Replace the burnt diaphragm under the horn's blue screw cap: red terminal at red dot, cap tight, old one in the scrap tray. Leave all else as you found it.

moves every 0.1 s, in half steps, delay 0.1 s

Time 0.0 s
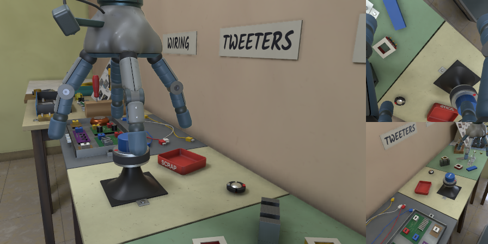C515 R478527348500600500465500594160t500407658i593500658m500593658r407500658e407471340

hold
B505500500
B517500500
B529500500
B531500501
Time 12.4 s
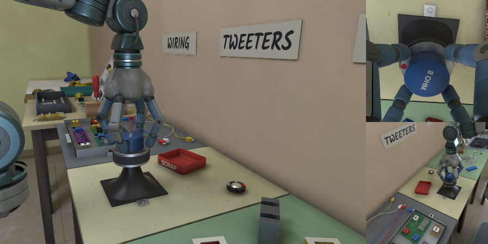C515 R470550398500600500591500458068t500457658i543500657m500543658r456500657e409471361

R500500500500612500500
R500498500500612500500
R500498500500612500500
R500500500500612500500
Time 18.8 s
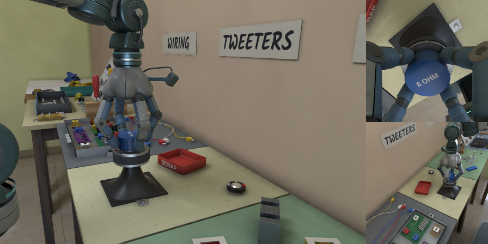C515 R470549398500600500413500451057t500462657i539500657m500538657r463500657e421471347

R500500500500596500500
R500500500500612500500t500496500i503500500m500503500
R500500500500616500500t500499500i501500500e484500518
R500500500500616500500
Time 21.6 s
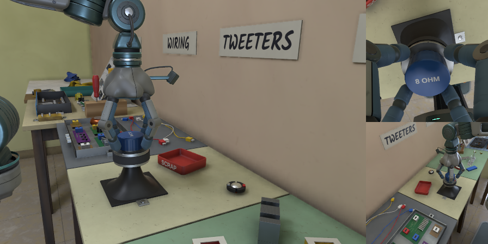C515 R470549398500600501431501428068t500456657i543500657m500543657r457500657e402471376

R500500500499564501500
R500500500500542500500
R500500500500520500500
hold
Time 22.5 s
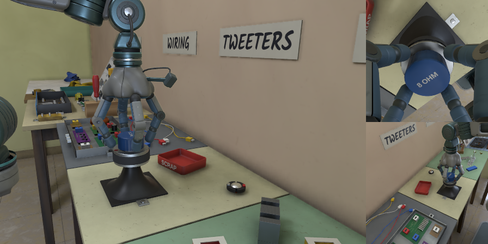C515 R470549398500600500410500456061t500460657i540500657m500540657r459500657e402471377

R500500500500498500500t500505500i495500500m500495500r504500500
R500500500500496500500t500505500i495500500m500495500r504500500
R500500500500492500500i499500500r504500500
R500500500500484500500t500499500i501500500m500501500r504500500
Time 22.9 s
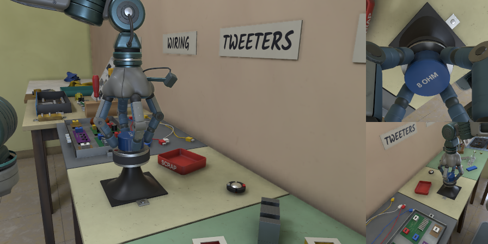C515 R470549398500600500412500453054t500463658i537500658m500537658r463500657e402471377

R500500500500460500500t500502499i498500499m500498499r501500500
R500500500500432500500t500512496i481500494m500482494r515500495
R500500500500406500500t500523491i466500485m500467485r530500486
R500500500500390500500t500528487i457500477m500458477r540500478
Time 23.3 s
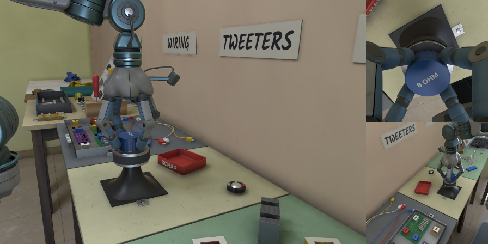C515 R470549398500600500442500418051t500465657i536500657m500536657r465500657e403471375

R500498500500384500500
R500498500500384500500r538500479
R500498500500384500500
R500498500500382500500
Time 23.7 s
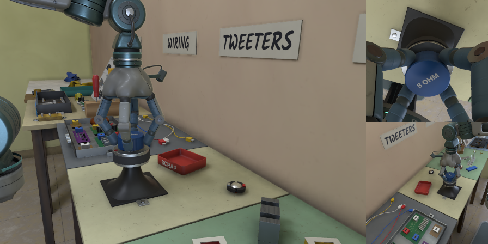C515 R470549398500600500525500403050t500466656i535500657m500535657r466500657e404471371

R500498500500382500500
R500498500500384500500
R500498500501384501500
R501498501500382500500
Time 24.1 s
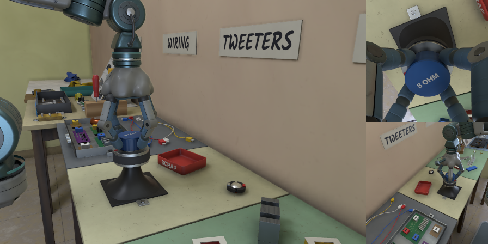C515 R470549398500600500590500456050t500466656i535500657m500535657r466500657e406471366

R501498501500382500500
R501498501500384500500
R501498501499384501500
R500498503500384500500
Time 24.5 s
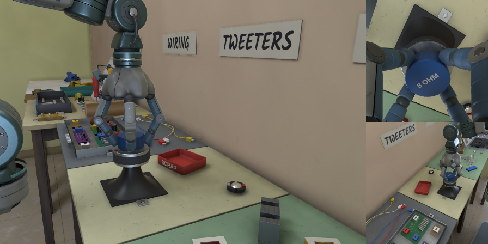C515 R470549398500600500591500541050t500466656i535500657m500535657r466500657e409471361

R499498501500384500500
R499498501500382500500
R499498501499382499500
R499498501499384499500
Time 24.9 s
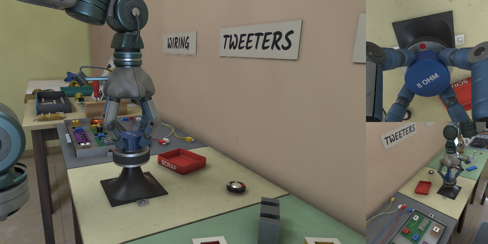C515 R470549398500600500528500596050t500466656i535500657m500535657r466500657e412471356

R499498501500384500500
R499498501500384500500
R499498501499384499500
R499498501499382499500
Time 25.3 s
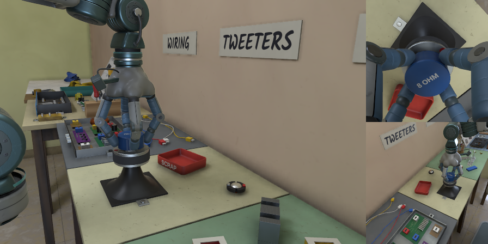C515 R470549398500600500445500584050t500466656i535500657m500535657r466500657e416471352

R499498501500382500500
R497498500500384500500
R497498500499384499500
R500496500501386499500
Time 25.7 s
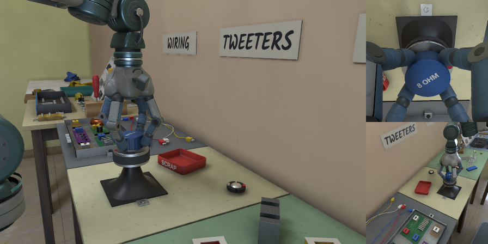C515 R470549398500600500401500512050t500466656i535500657m500535657r466500657e419471349

R500498500500398500500
R499498499500412500500
R500498500500436500500
R500498500500460500500
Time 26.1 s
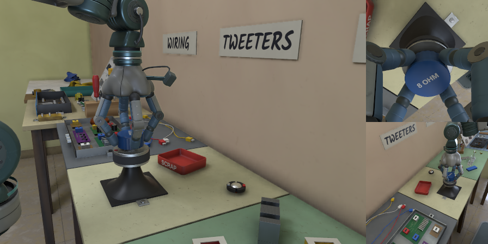C515 R470548398500600500414500449050t500466656i535500657m500535657r466500657e421471347

R500498500500480500500
hold
hold
hold
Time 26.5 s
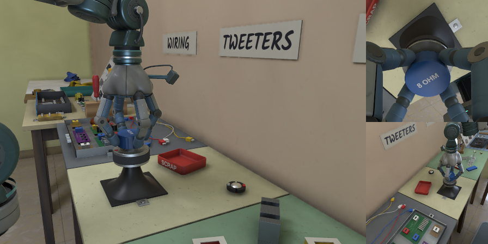C515 R470548398500600500419500441050t500466656i535500657m500535657r466500657e421471346

R500494500
R500484500
R500474500
R504466499500504500500t500526489i459501477m501459477r538501479
R516466493500522500500i459501477m501459477r538501479
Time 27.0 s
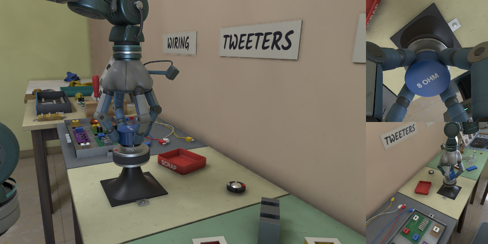C515 R470544398500600500419500442050t500466656i535500657m500535657r466500657e420471346

R533470488500542500500i459501477m501459477r538501479
R551486481500568500500i459501477m501459477r538501479
R566502473500588500500i459501477m501459477r538501479
R574510471500598500500i459501477m501459477r538501479
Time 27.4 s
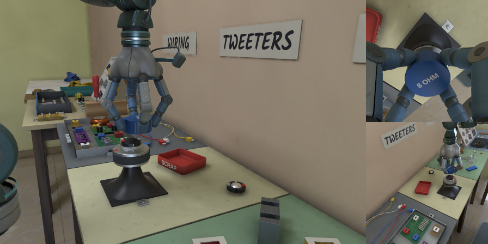C515 R478539395500600500403500477050t500466656i535500657m500535657r466500657e424471349

R577514471500602500500i459501477m501459477r538501479
R576522472500602500500i459501477m501459477r538501479
R573530472499602499500i459501477m502459477r538501479
R564542475499602499500i459501477m502459477r538501479
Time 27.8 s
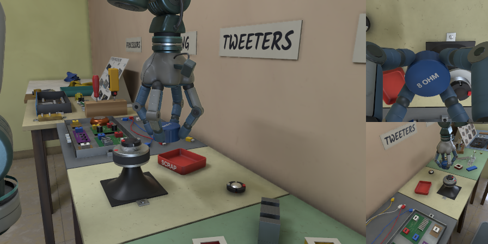C515 R495543389499600500413499550050t500466656i535500657m500535657r466500657e434472354

R554554479500602497500i459501477m502459477r538501479
R539562483500602497500i459501477m502459477r538501479
R524564491500602500500i459501477m502459477r538501479
R513562496500602500500i459501477m502459477r538501479
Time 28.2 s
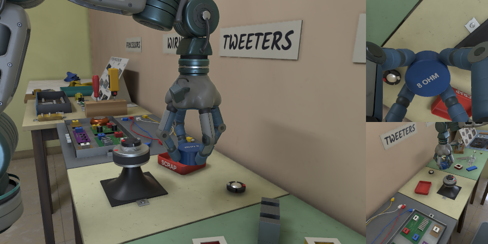C515 R505555385500600500472500596050t500466656i535500657m500535657r466500657e441475358

R504558499500602497500t500525489i459501477m502459477r538501479
R500550500500602497500i459501477m502459477r538501479
R500542500500600500500i459501477m502459477r538501479
R500536500500586500500i459502477m502459477r538502479
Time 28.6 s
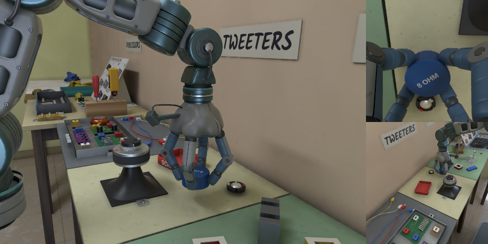C515 R506567385500600500546500589050t500466656i535500657m500535657r466500657e443476362

R499528499500566500500i459502477m502459477r538502479
R500520500501538499500i459502477m502459477r538502479
R500514500500516500500i459502477m502459477r538502479
R500506500500504500500i459502477m502459477r538502479
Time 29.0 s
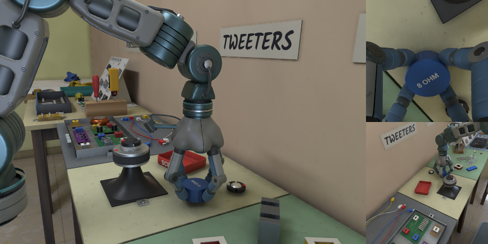C515 R507573384500600500578500562050t500466656i535500657m500535657r466500657e445477364

Ri459502477m502459477r538502479
Ri459502477m502459477r538502479
R500500500i459502477m502459477r538502479
Ri459502477m502459477r538502479
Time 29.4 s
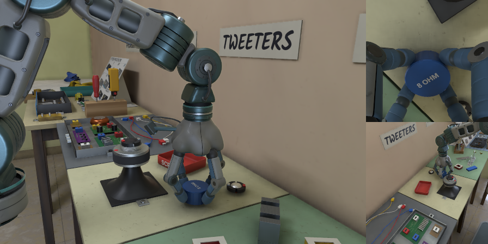C515 R506574384500600500579500562050t500466656i535500657m500535657r466500657e445477364

R500502500i459502477m502459477r538502479
R500506500i459502477m502459477r538502479
R500508500i459502477m502459477r538502479
R500510500i459502477m502459477r538502479
R500510500i459502477m502459477r538502478
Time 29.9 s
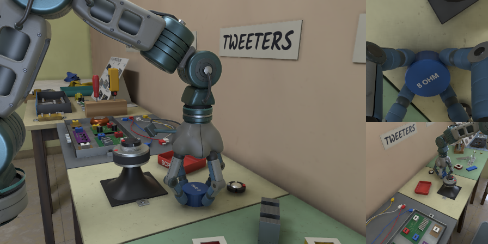C515 R507575384500600500579500562050t500466656i535500657m500535657r466500657e445477364

R499512499i459502477m502459477r538502478
R500500500i459502477m502459477r538502478
Ri459502477m502459477r538502479
Ri459502477m502459477r538502479
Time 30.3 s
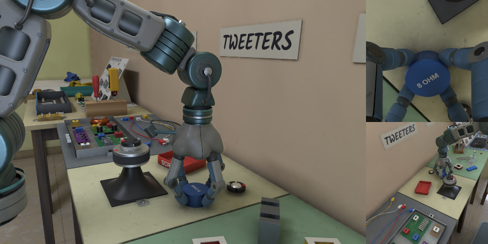C515 R507575384500600500579500562050t500466656i535500657m500535657r466500656e445477364

Ri459502477m502459477r538502479
Ri459502477m502459477r538502479
Ri459502477m502459477r538502479
Rt500513496i478501491m501477491r521501492
R497500500500502500500t500499500i500500499m500499500r499500500
Rt500498500i502500500m500502500r498500500
R500500500500502500500t500496500i504500500m500504500r496500500
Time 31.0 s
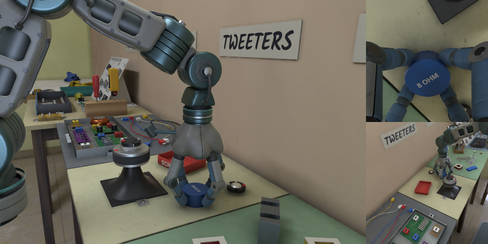C515 R506575384500600500579500561053t500464657i537500657m500536657r464500657e445477364

R501496499t500497500i503500500m500504500r497500500
R500486500
R500470500t500498500i502500500r498500500
R500456500t500498500i502500500m500502500r498500500
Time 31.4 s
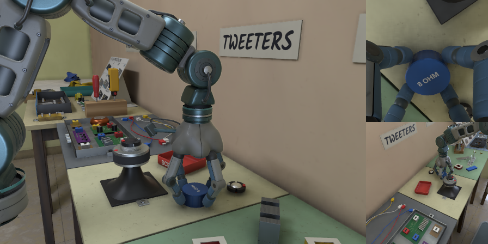C515 R506573384500600500579500561060t500461657i540500657m500540657r461500657e444476363

R500442500500504500500r497500500
R500428500500508500500t500498500
R494418503500526500500
R486416505500554500500
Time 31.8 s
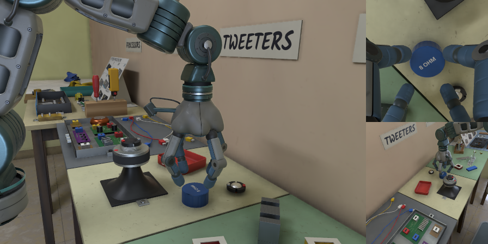C515 R506559385500600500582500557064t500459657i542500657m500542657r459500657e439474362

R470422512500578500500
R453434520500596503500
R436450525500604503500
R427466528500606500500
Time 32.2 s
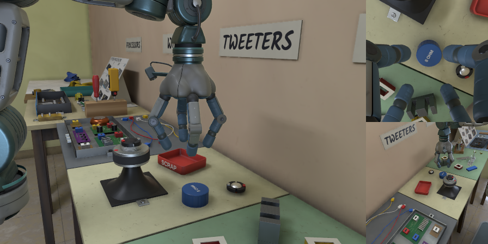C515 R498544387500600500600500499065t500458657i542500657m500542657r458500657e428472365

R424478531500608500500
R427488528501608501500
R433494525501608501500
R437496524501608501500
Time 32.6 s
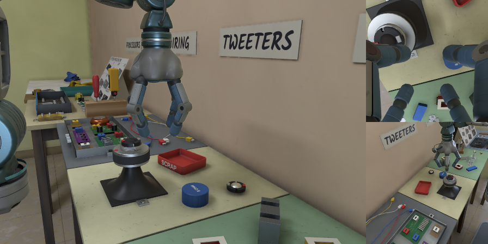C515 R482539393501600500569500427065t500458657i542500657m500542657r458500657e412471368

R444504523500606503500
R454514519499606501500
R470524512500592500500
R483530505500570500500
